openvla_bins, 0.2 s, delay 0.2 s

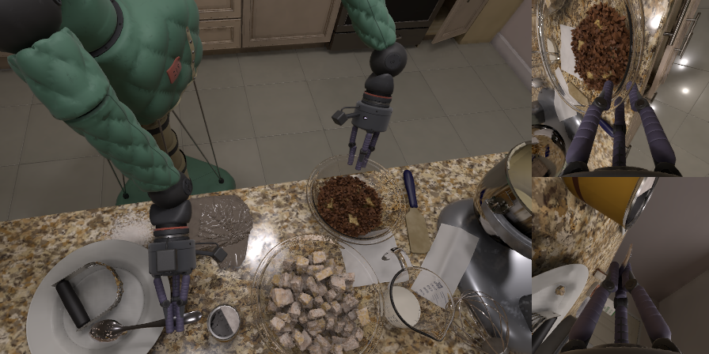R -160 262 575, 9 98 -16, 91 -15 -39, 6. L 230 -37 810, -15 90 41, -78 -37 51, 25. Camera 734, 7 -50 -86

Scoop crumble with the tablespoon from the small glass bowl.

137 107 114 118 151 115 0 128 128 128 128 128 128 3
